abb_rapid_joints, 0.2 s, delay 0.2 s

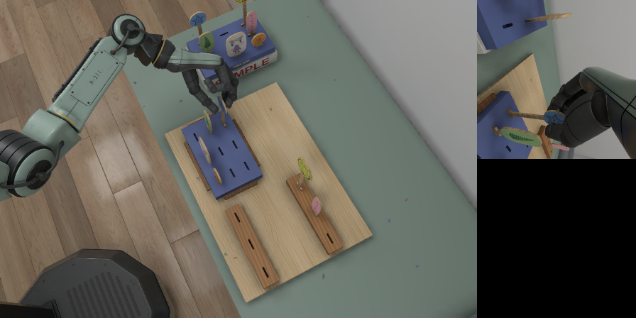R joints -35 35 55 -57 -79 23, 704 195 937, 3 -73 -68, 100 2 1, 14, tips 19 40 149, 31 72 150, 8 73 150, -14 48 76. Torso joints 741. Camera 543 -293 1846, 14 35 -93, 88 -47 -4
MoveAbsJ [-34.9,34.7,55.5,-56.8,-79.4,23.1], vmax, fine, tool0;
g_MoveTo 13.7;
Set_thumb [19.1,39.8,148.9];
Set_index [30.8,72.3,149.9];
Set_middle [8.2,72.9,150.2];
Set_ring [-13.7,48.5,76.2];
Set_torso [741.2];

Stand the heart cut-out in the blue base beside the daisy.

MoveAbsJ [-34.7,34.2,57.1,-56.6,-79.8,22.0], vmax, fine, tool0;
g_MoveTo 14.5;
Set_thumb [19.1,39.3,148.4];
Set_middle [8.2,72.5,150.2];
Set_ring [-13.7,48.5,79.7];
